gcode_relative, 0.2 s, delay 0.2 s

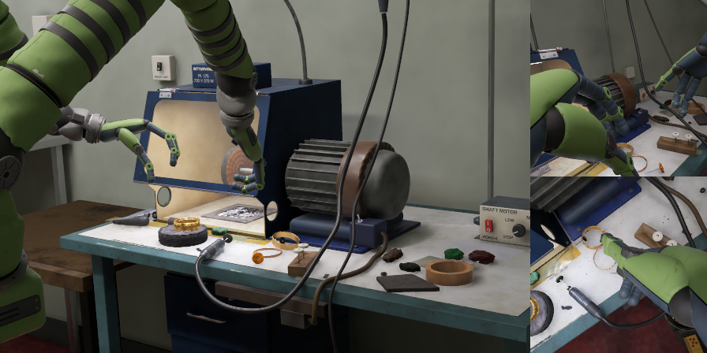R 728 -81 211, -1 76 -64, 56 -53 -64, 0, tips 74 112 91, 22 80 122, 4 84 130. L 715 67 212, 15 -62 -77, -78 40 -48, 45, tips 15 -11 146, 23 -71 144, 6 -71 144. Camera -624 -1242 565, 78 60 -20, 60 -80 -4

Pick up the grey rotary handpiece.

T1 G91 G1 X0.1 Y-0.5 Z-0.1
T2 G91 G1 X9.4 Y-8.0 Z-16.5 A6.5 B-2.0 C-4.5 S45.0
